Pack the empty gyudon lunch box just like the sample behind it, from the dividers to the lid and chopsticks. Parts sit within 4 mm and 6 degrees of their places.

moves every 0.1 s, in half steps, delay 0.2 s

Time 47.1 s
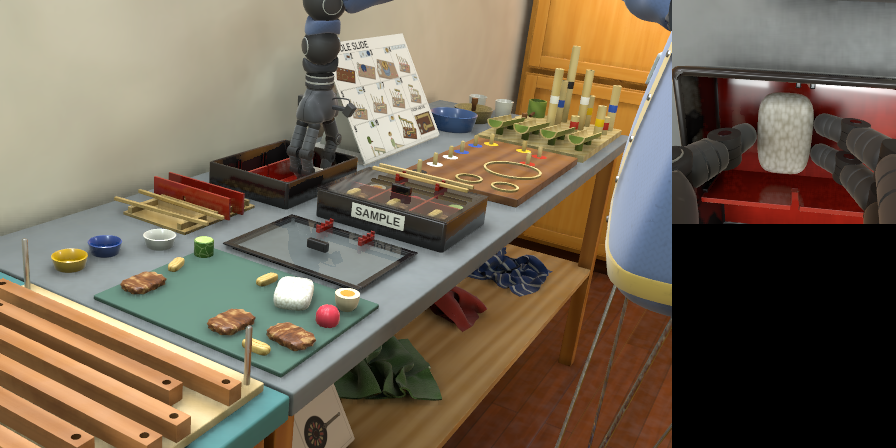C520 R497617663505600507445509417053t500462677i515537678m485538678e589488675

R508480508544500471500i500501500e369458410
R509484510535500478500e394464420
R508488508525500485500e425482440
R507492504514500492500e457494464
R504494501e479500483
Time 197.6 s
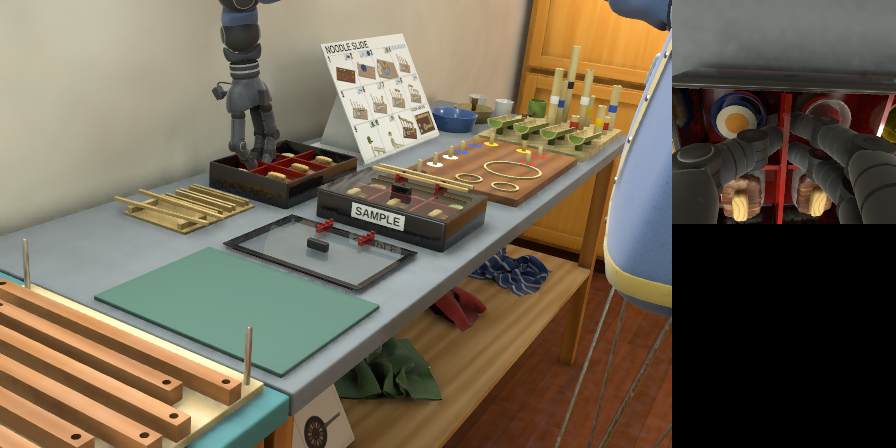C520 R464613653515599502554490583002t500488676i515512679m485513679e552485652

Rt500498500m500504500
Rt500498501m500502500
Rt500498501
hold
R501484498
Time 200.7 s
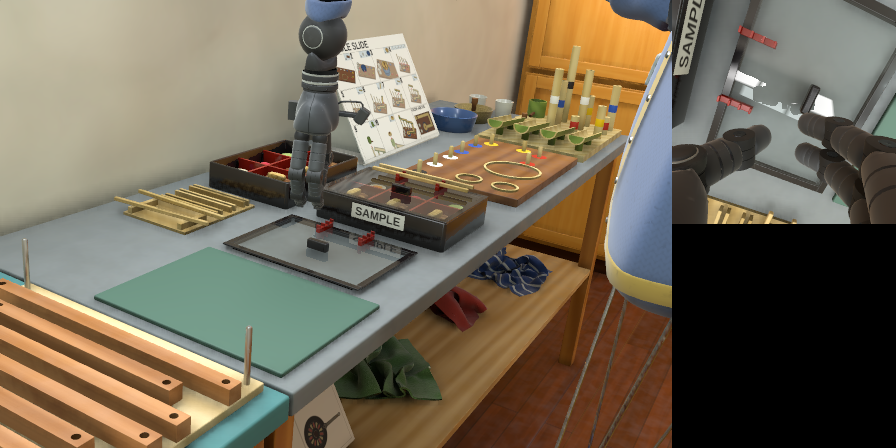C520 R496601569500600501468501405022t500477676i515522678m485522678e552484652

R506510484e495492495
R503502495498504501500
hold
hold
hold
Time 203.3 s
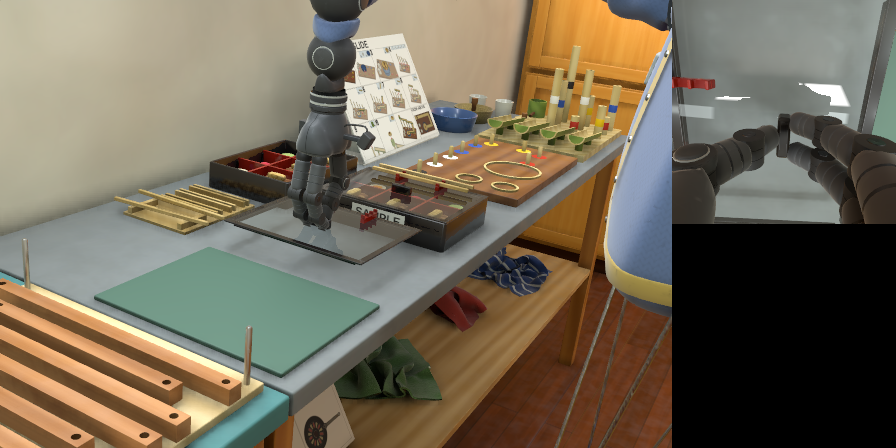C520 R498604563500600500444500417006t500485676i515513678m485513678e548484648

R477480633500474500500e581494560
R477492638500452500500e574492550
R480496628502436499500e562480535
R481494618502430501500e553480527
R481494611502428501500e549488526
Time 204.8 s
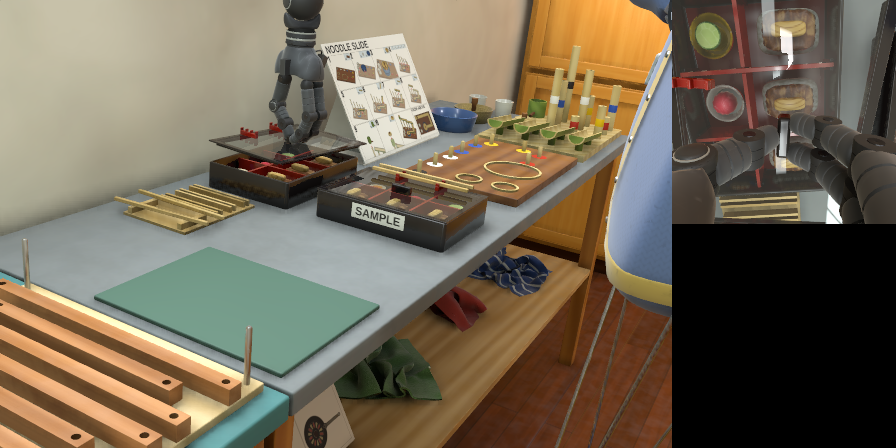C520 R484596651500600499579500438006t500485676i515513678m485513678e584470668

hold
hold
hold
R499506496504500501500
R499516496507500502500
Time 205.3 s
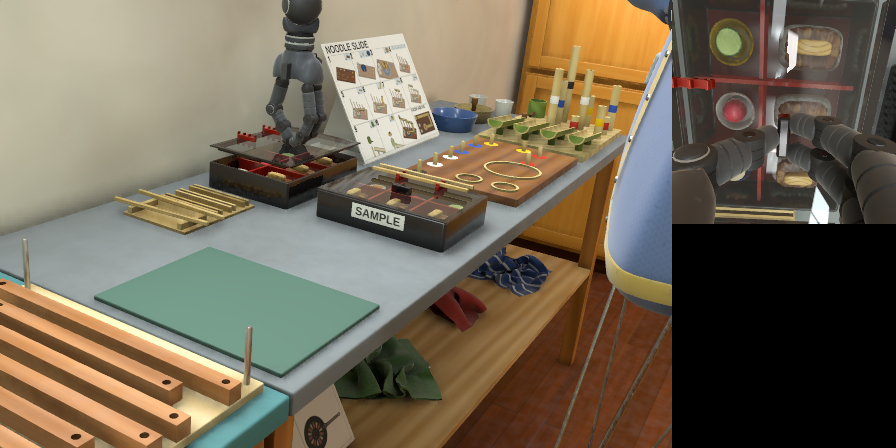C520 R484598655499600500584500445006t500485676i515513678m485513678e584473669

R499518496507500502500
R501514498505500503500
R501510496
R503506495
R502500491
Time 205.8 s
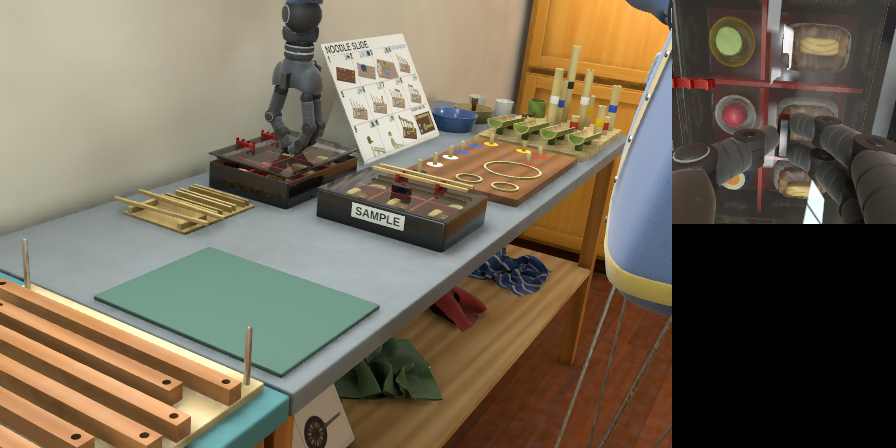C520 R483603655498600504584504446006t500485676i515513678m485513678e583474669

R503498489
R501498489
R502500491498500499500e497522505
R500502494495500497500e498530507
R501504496495500497500e500532508
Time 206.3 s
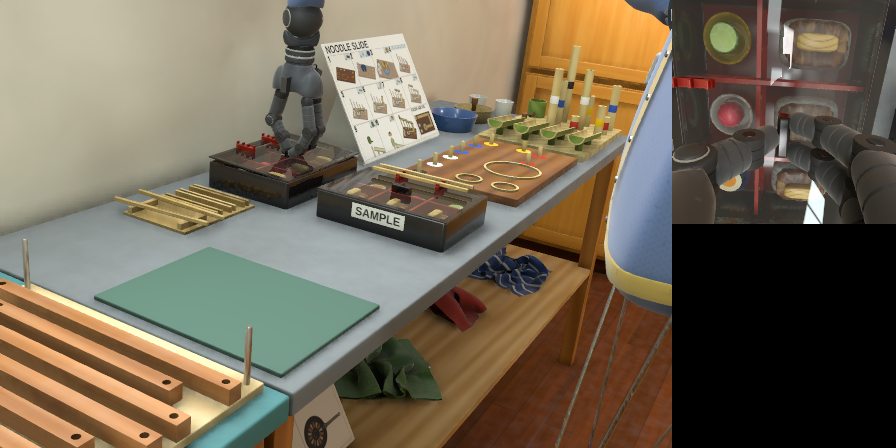C520 R483604654498600505584504445006t500485676i515513678m485513678e583475669

R500504500496500499500
R500504500
R500500500
hold
hold
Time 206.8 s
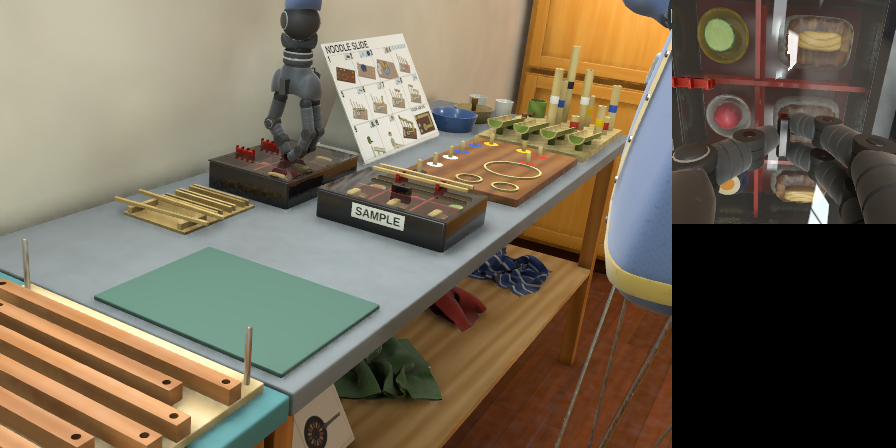C520 R483606654499600501584501445006t500485676i515513678m485513678e583480671

hold
hold
hold
R502498499
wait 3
R501496498t500512495i500491496m500490496
R501494498500500500500t500499500i500499500m500499500
Rt500499500i500501500m500501500
Rt500498500i500503500m500503500
Rt500497500i500504500m500504500
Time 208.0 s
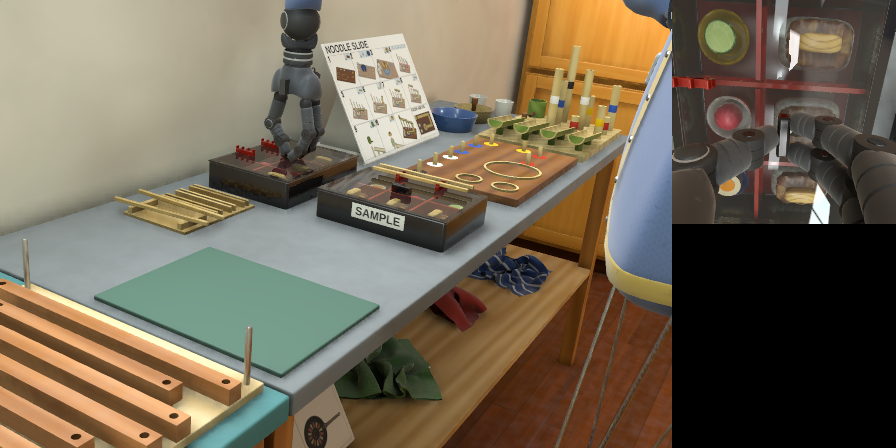C520 R483606654499600501584501445007t500484677i515514678m485514678e583480671

Ri500504500m500504500
hold
Rm500502500
R501494498i500501500
R498474494500498500500
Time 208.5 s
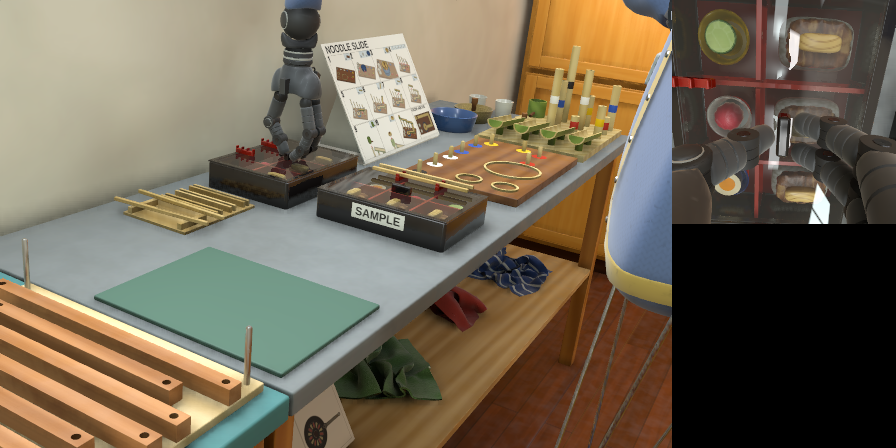C520 R483605654499600501584501445016t500480677i515519678m485519678e583480671

R492452486500492500500i500499500m500499500
R460452455500468500500i500499500
R428468423499444498500
R405486400501430498500e389476430
R402494395501426498500e389480423
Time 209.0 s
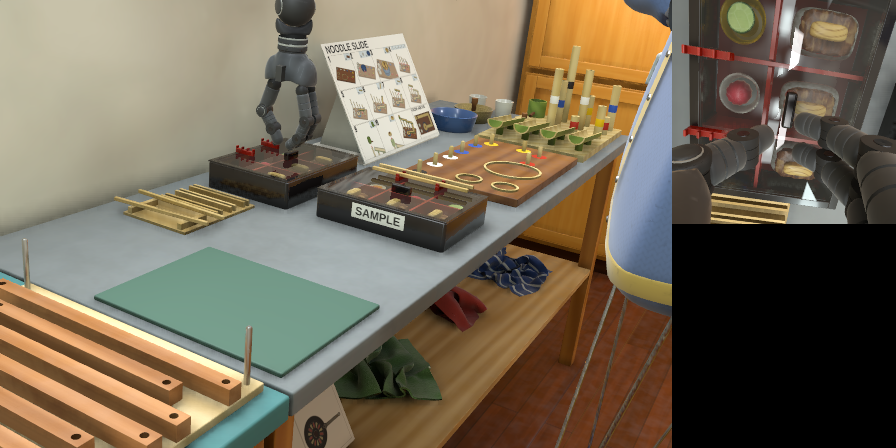C520 R478598649499600500591501459016t500480677i515518678m485518678e581477669

R404496396500424500500e394486420
R407496399498426501500e400492418
R407496400498426501500e402490409
R405496398501426502500e402500405
R404496396501426502500e408522410
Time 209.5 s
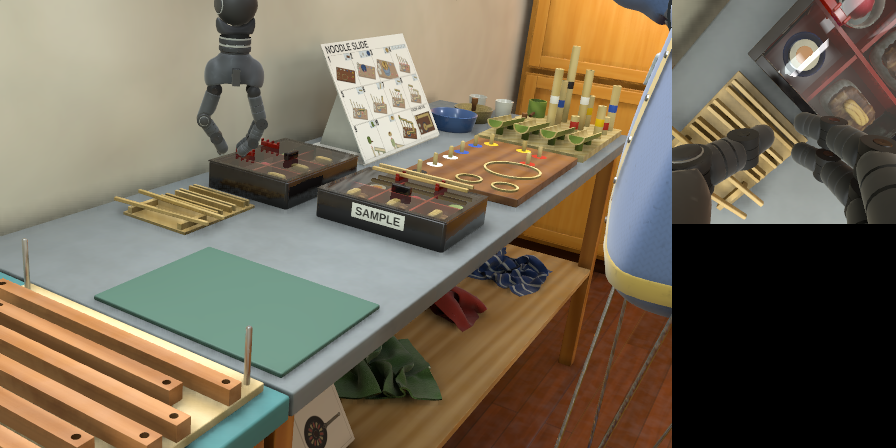C520 R452597623501600500597499524016t500480677i515518678m485518678e553471649

R405498398499426502500e411528407
R410510403498426501500
R414518410501432502500e419534396
R442532433501454502500e444550433
R471540464501476502500e466554468
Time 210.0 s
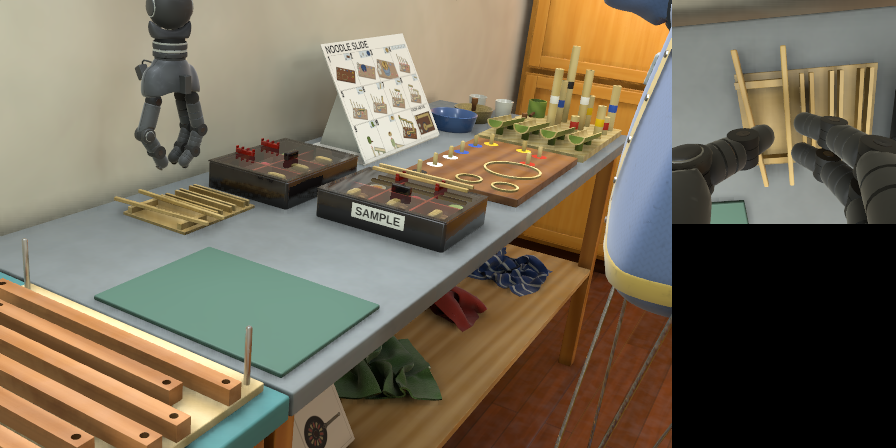C520 R427599597501600500561500579016t500480677i515518678m485518678e529473623

R493530491499490502500e485536492
R499510498e493520498
R501498498501500502500
hold
R503500495
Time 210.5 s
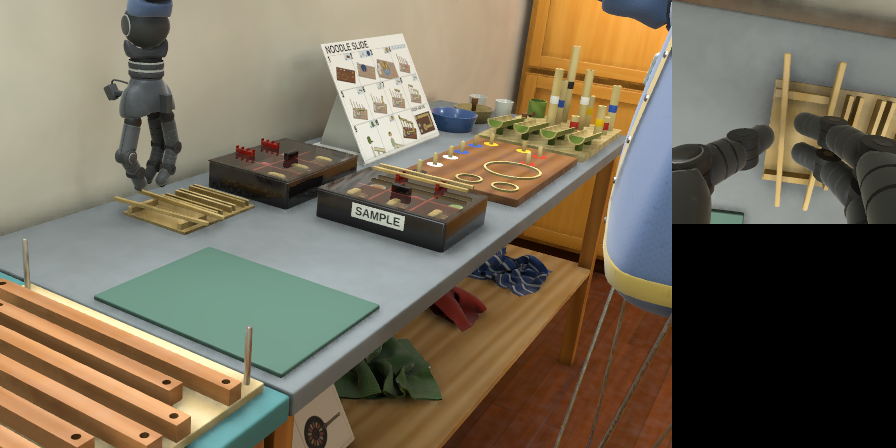C520 R421605591501600499547500588016t500479677i515518678m485518678e522480614

R514512492
R527526486501502502500
R527536486
R518542491t500505500i500495500m500495500
R509542493502502499500t500506500m500494500
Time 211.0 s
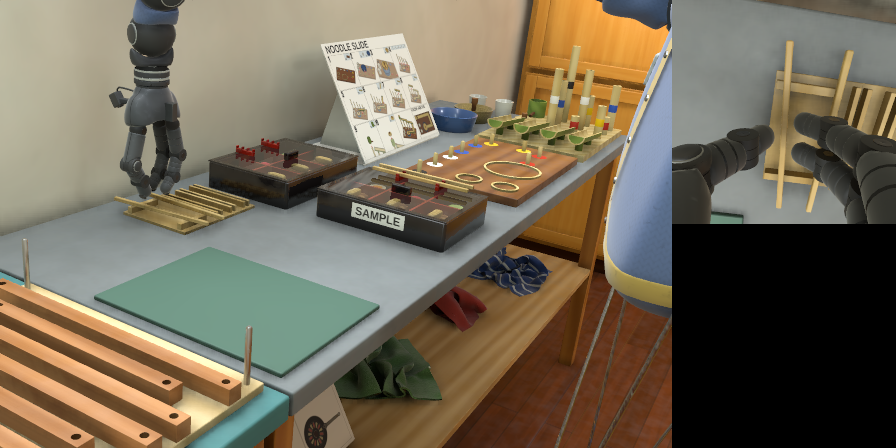C520 R424609589500600500547500588016t500479677i515518678m485518678e522481616

R503536495t500506500i500494500m500494500
R501520496500500500500t500506500i500494500m500494500
Rt500501500i500494500m500499500
R502496499t500503499i500498499m500497499
Rt500508496i500495497m500494497
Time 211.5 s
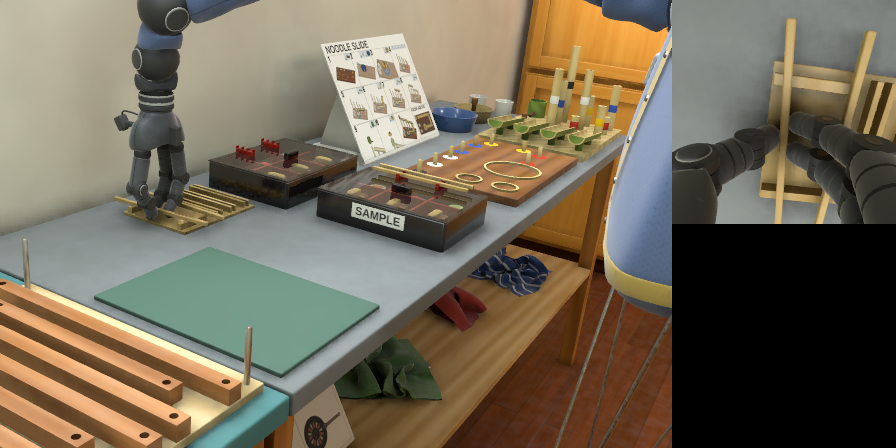C520 R425618588500600501548499588004t500485678i515512679m485512679e522487617

Rt500513494i500493496m500490496
Rt500513494i500492496m500490496
Ri500491496
hold
R501492498
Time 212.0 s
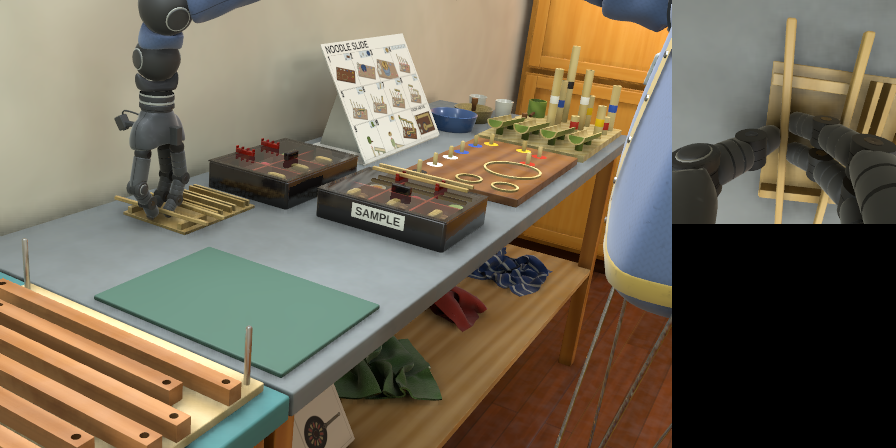C520 R425618588500600500548500588002t500487676i515512678m485512678e522487617

R501474498
R502450499500502500500
R508418514501510502500
R520400534501520502500
R534414567501538504500
R547448593501556504500
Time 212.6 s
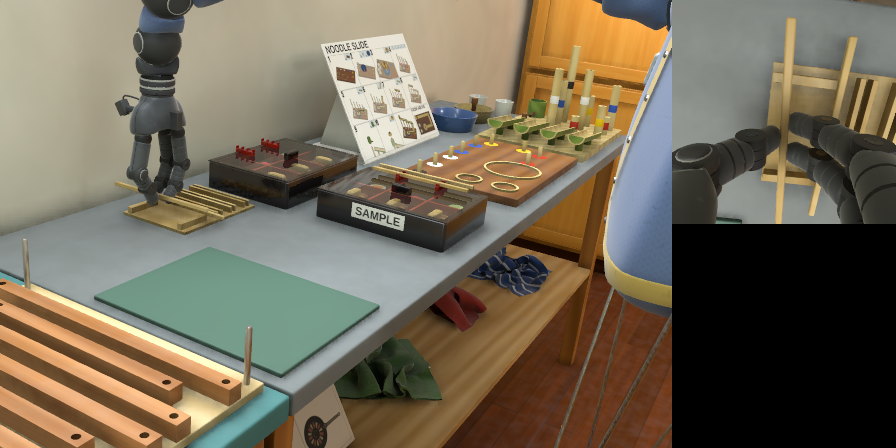C520 R426606591499600501552500585002t500487676i515512678m485512678e527478621

R555480613501566504500e563504582
R556494617499568504500e567512583
R556498617500568506500
R557498615500568506500
R557496615500570506500
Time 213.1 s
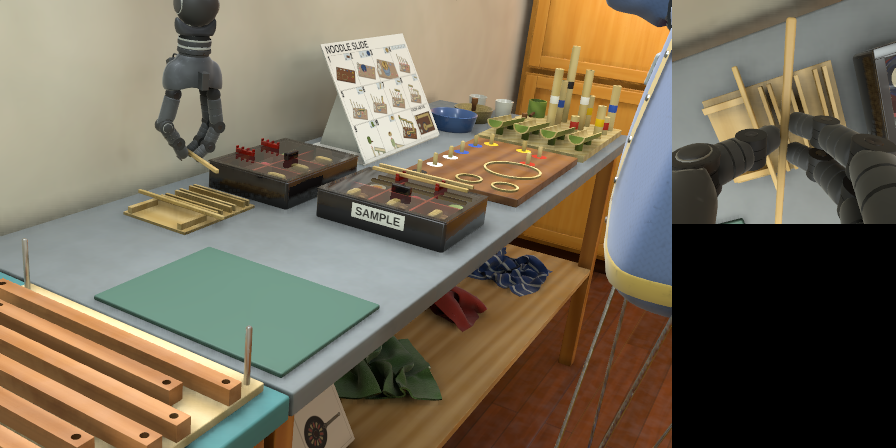C520 R437597614495600502585503553002t500487676i515512678m485512678e541476639

R555496615500570508500
R557498615500568508500e576522564
R557498615498568509500e577524559
R555496613496566509500e575524554
R551500606496562509500e569526547
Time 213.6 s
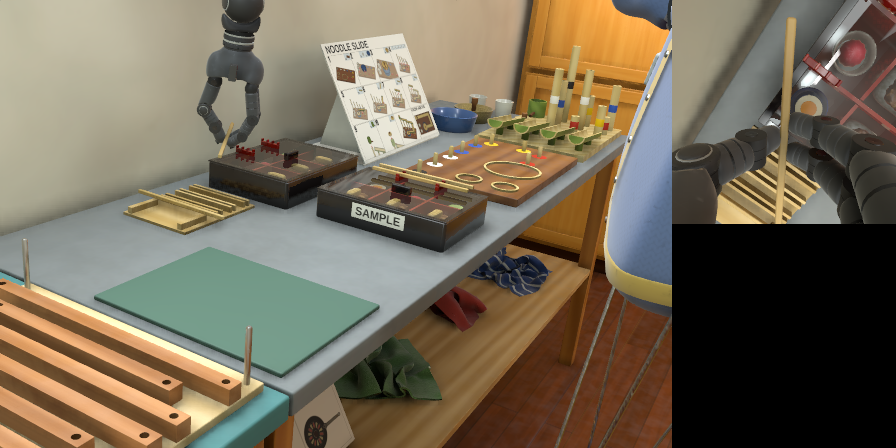C520 R452597645491599506599510493002t500487676i515512678m485512678e562481659

R540502582498550507500e551524533
R528506554499534504500e531520520
R513502523501516502500
R504498505
hold
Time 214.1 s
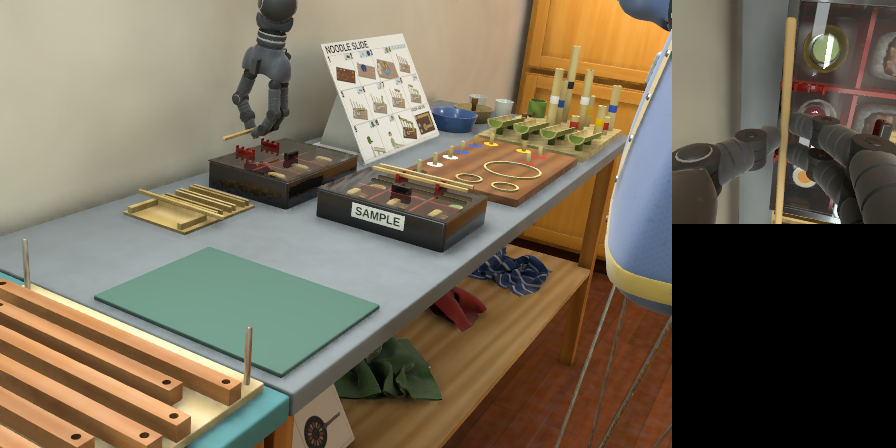C520 R464599669487599508584515447002t500487676i515512678m485512678e579486670

R501496498
hold
hold
hold
R499494496
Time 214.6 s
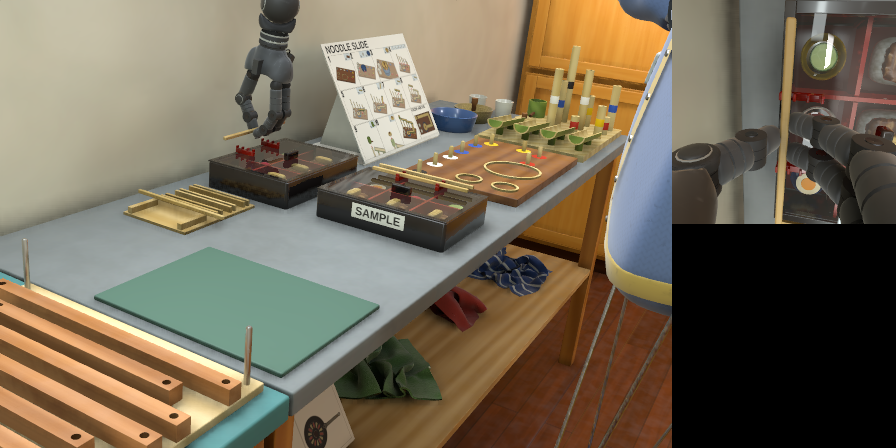C520 R464599670487599508582515446002t500487676i515512678m485512678e580486670

hold
hold
hold
R501514496
R500528494500502500500
